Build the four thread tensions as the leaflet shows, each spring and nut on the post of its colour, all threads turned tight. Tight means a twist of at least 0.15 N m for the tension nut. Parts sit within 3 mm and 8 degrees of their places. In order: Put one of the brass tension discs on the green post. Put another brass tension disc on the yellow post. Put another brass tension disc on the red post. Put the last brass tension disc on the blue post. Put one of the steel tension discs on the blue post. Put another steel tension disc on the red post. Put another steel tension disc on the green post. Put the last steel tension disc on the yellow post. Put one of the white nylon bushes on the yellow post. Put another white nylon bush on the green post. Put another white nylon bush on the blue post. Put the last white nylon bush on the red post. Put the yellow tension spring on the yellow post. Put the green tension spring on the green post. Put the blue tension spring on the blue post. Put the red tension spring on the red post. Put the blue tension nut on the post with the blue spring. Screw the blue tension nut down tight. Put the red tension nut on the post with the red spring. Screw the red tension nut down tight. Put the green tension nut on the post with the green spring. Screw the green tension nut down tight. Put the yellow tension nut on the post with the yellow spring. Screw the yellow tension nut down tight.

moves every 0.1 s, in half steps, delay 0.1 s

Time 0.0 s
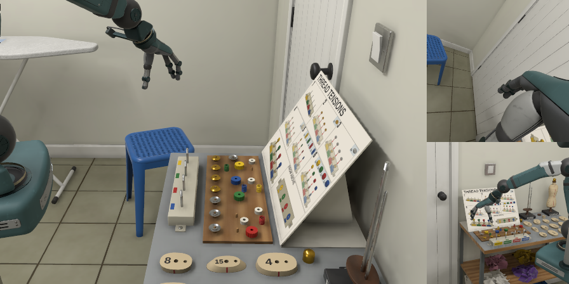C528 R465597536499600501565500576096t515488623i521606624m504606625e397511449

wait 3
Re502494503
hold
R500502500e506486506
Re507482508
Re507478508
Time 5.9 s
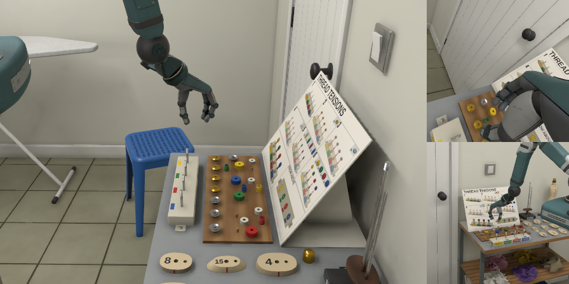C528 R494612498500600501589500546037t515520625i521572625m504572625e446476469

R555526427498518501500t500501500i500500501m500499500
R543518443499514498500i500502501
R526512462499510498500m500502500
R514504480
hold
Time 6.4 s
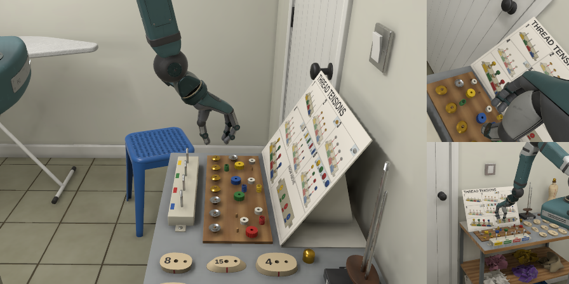C528 R506618482500600500595500532033t515523624i521571626m504571625e454482461

hold
R501500497
hold
hold
R498510501
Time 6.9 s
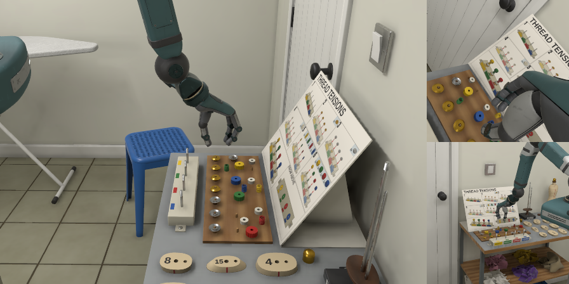C528 R507618481500600500595500532034t515522624i521571626m504572625e455482460

R498522504
R497542506500498500500
R497560506
R495568507
R495564507
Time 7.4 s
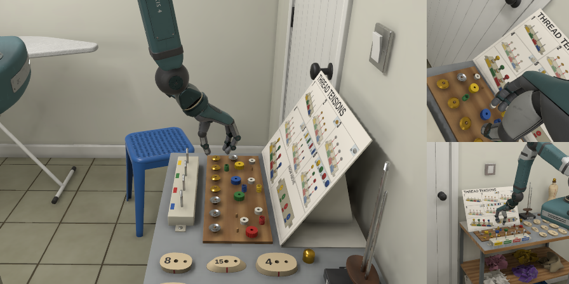C528 R506627482500600500594500533034t515522624i521571626m504572625e459489462

R496548505500498500500
R497530502
R498514501
hold
hold
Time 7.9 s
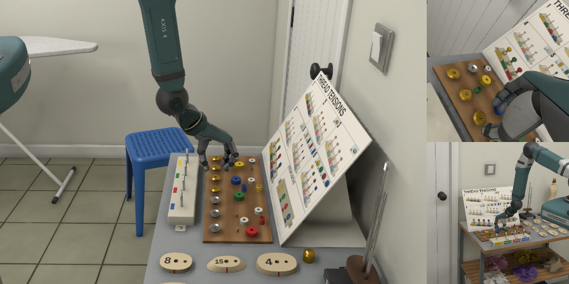C528 R505638483500600500594501534034t515522624i521571626m504572625e462499464

hold
R500516504
R501532509500498500500
R500538507
R499536503
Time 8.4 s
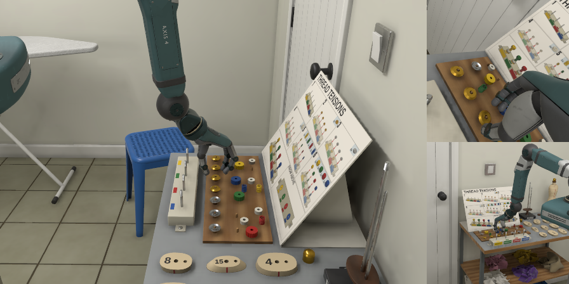C528 R505643485499600500594501535034t515522624i521571626m504572625e463503465

R500526500
R500514500
hold
hold
R497500499500500500500i500501500
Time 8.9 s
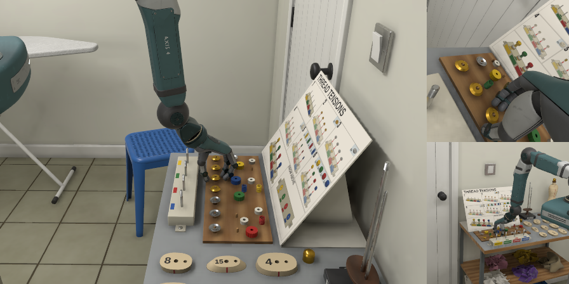C528 R505647485500600500594500535034t515522624i521571626m504572625e464508466

R497498499
R500496500
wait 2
R500500500
Rt500505500i500494500m500496500
hold
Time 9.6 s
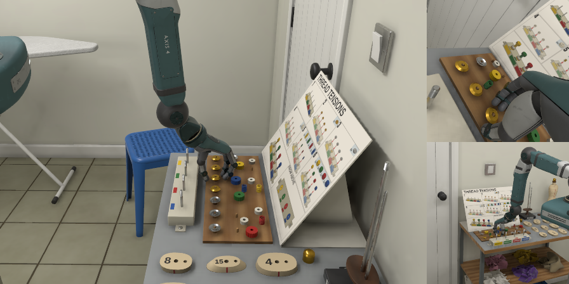C528 R505647485500600500594500535034t515522624i521572626m504572625e464507466

Rt500505500i500494500m500496500
Rt500504500i500494500m500496500
Rt500504500i500494500m500496500
Rt500499500i500499499m500496500
Rm500495500
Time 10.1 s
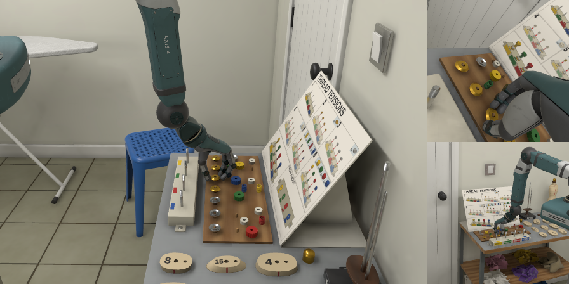C528 R505647485500600500594500535022t515528625i521564626m504565625e464507466

Ri500500499
Rm500495500
Rt500505499i500498500m500500499
R499498498t500506499m500500499
R499488498i500497499
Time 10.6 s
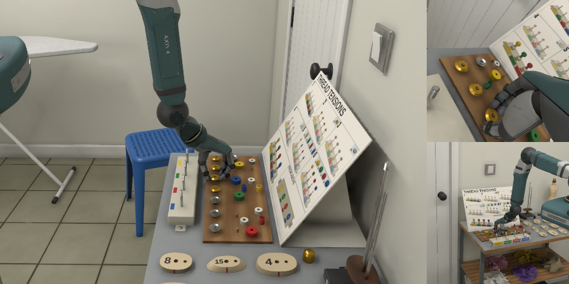C528 R505647485500600500594500535021t515527624i521565625m504561626e464508466

R498474501m500498499
R493454500i500496499
R482436497
R461432493500498500500t501505499
R444440491500496500500m500499500
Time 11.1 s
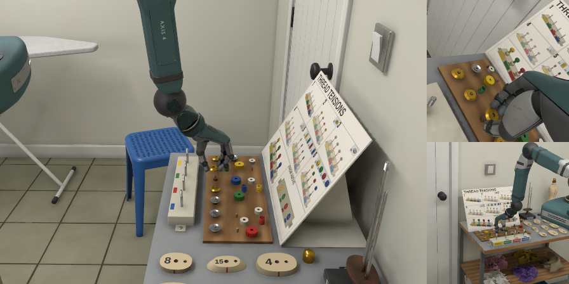C528 R503637484500600500594500535020t515528624i521564625m504562625e462498465

R434454490t501506499
R434468490500496500500i499496499m500498500
R449486492t501507499i499495499
R467496496
R483502498t501505499
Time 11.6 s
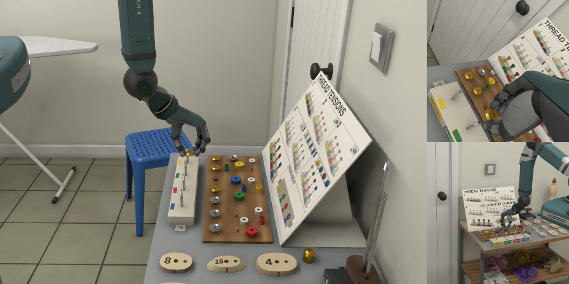C528 R488626482501600500593499538020t515529624i521564625m504562625e456486465

Rt501504499i500496499
hold
Rt500505499m500499500
R500502500
R501514502498498501500
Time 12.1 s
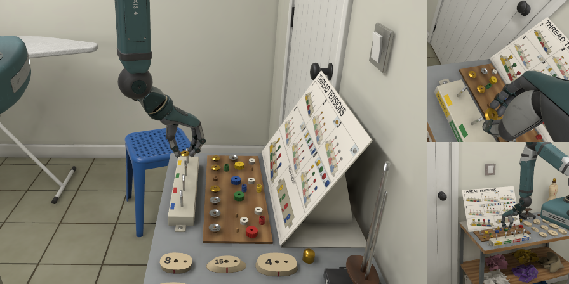C528 R485627482500600500593500538020t515528625i521564626m504561625e455486465

R501524506
R500524504
R501516502
R500512500
R500508500
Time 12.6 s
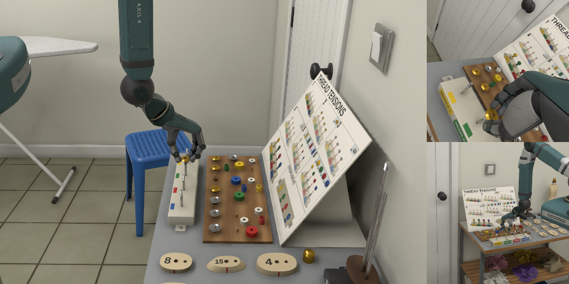C528 R486631482500600500592500539020t515528625i521564626m504562626e457490467

hold
hold
R500500500
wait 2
R500496500
R500490500
